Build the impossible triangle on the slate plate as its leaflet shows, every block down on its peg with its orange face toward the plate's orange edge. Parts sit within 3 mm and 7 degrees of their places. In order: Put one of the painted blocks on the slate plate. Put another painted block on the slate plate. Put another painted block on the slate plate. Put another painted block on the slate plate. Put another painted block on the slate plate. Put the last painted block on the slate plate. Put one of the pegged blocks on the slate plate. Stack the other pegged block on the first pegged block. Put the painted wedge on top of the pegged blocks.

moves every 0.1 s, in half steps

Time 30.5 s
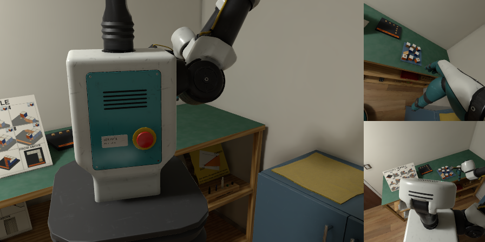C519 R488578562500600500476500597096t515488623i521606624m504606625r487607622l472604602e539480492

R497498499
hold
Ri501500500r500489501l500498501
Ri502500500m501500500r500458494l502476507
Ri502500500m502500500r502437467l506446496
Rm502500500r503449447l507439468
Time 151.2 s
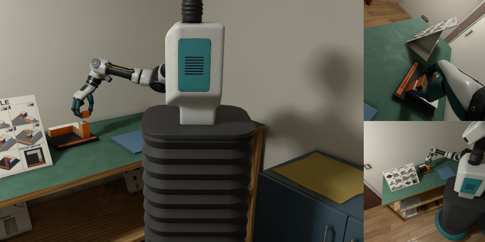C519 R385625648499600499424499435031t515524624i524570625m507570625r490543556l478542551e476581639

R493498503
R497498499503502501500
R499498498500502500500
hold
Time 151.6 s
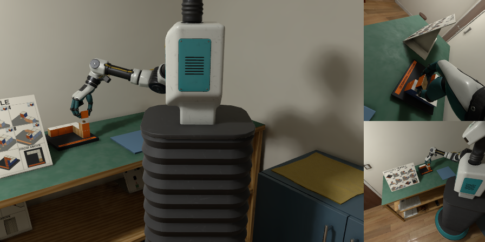C519 R384625649499600499423499436031t515524624i524570625m507570625r490543556l478542551e475582638

R501496497
hold
Rt500517496
hold
hold
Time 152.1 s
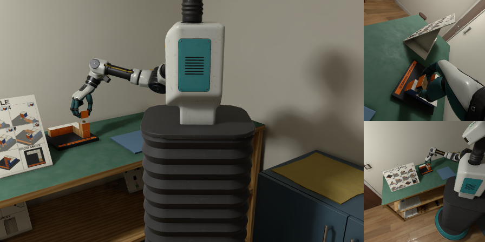C519 R384625649499600499423499437031t514524624i524570625m507570625r490543556l478542551e475582638

hold
R503506497500498500500
R503514497497496499500
R503516497497496499500
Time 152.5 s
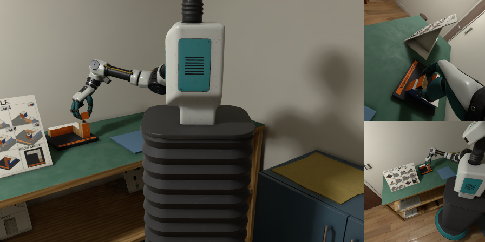C519 R384627649500600498424499435031t514524624i524570625m507570625r490543556l478542551e475582637

R503512497
R503510497
R503508497
R502508499
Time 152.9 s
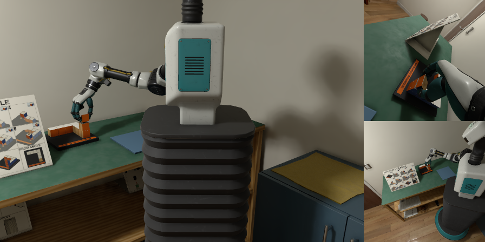C519 R384630649500600498424499435031t514524624i524570625m507570625r490543556l478542551e474583636

R501508497
R501508497
R501506497
hold
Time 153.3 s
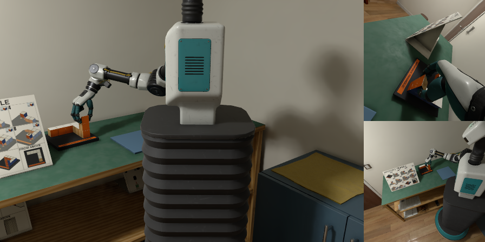C519 R384632649500600498424499435031t514524624i524570625m507570625r490543556l478542551e474584635

hold
Rt501513497i499494499m500493498
Rt501504499i500498499m500498499
Rt500499500i500501500m500501500
Rt500497500i500503500m500503500
Rt500495500i500505500m500505500
Rt501492500i500509500m500508500r500500503l501498502
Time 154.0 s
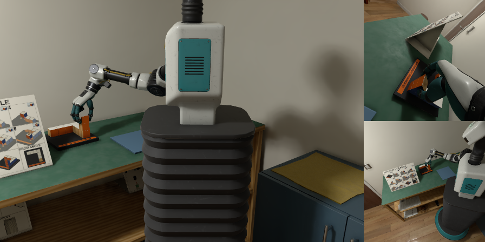C519 R384632649500600498424499435037t514521624i524573625m507573625r490543556l478542551e474584635

Rt501494500i500505500m500505500r500499504l500499503
Rr500498507l501498505
R501494497r500499504l500499503
R501482497r500501504
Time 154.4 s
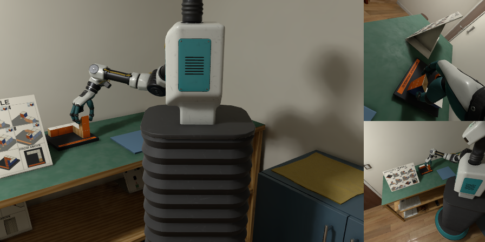C519 R384632649500600498424499435048t515515624i524578625m507578625r490541562l479540556e474584635

R501466497r500500502l500500502
R503444497500498500500r500500502
R504432489
R510432465499490498500r500499501l500500502
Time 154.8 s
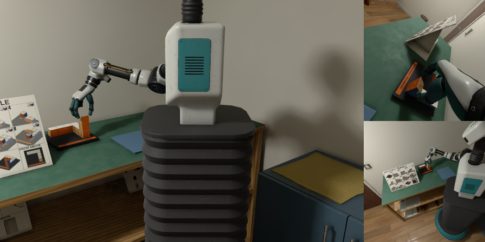C519 R384623648500600498425499434048t515515624i524578625m507578625r490541565l478540558e475581638

R519446435501484497500r500499501
R523464411501478497500r500499501
R525476401500476500500
R527484400498476501500
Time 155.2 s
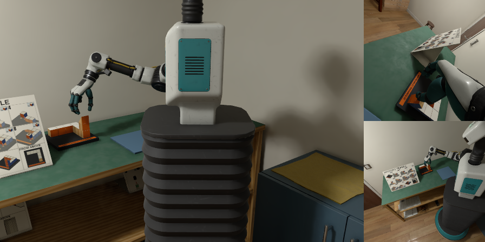C519 R388616634501600499434500425048t515515624i524578625m507578625r490540566l478540559e478581639

R530488401498478501500
R529488413498482501500
R527490424497484499500
R523492444497488499500
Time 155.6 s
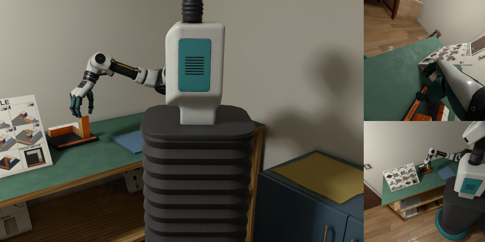C519 R393614617501600499444499417048t515515624i524578625m507578625r490540566l478540559e481584638

R515494460500492500500
R508494479500496500500
hold
hold
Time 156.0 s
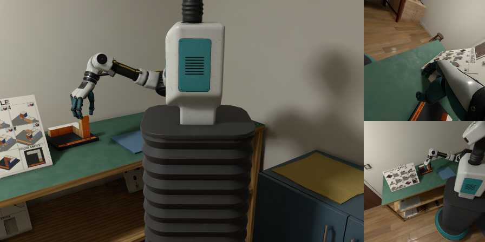C519 R396613612501600498447499415048t515515624i524578625m507578625r490540566l478540559e482586637

hold
hold
hold
hold
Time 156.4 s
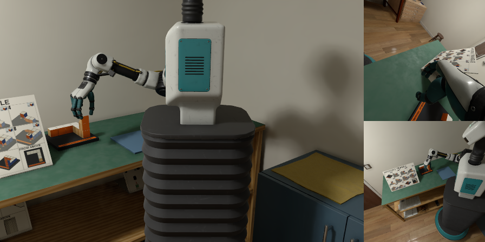C519 R395613612501600498447499415048t515515624i524578625m507578625r490540566l478540559e482586637

hold
hold
hold
hold
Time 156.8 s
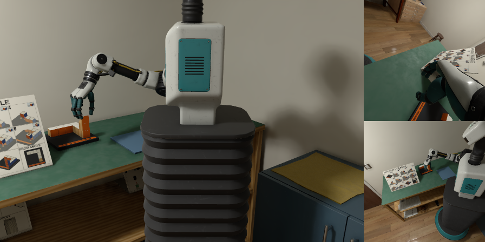C519 R395613612501600498447499415048t515515624i524578625m507578625r490540566l478540559e482586637

done
